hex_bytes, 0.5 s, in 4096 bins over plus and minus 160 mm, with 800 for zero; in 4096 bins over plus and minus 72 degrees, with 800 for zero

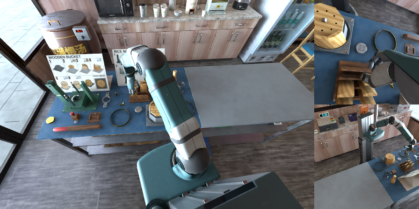R -142 676 627, 30 80 52, -40 60 -70, 10, tips 17 51 120, 22 74 99, 4 77 104. Base. Head -19 56. Camera 835, 0 83 56, 100 0 0

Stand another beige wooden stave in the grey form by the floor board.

53B8089A380460255AE6B800800800800800800800800800800800800800800
